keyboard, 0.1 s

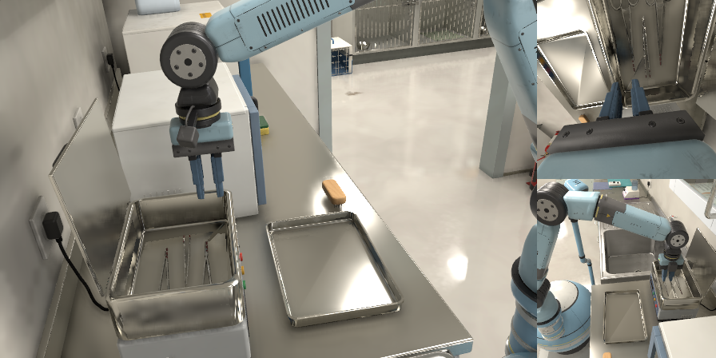R -126 393 706, -1 100 0, -99 -1 -12, 20. Camera 623, -3 48 88, 100 7 0

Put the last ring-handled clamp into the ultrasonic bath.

> d22 r3 w3
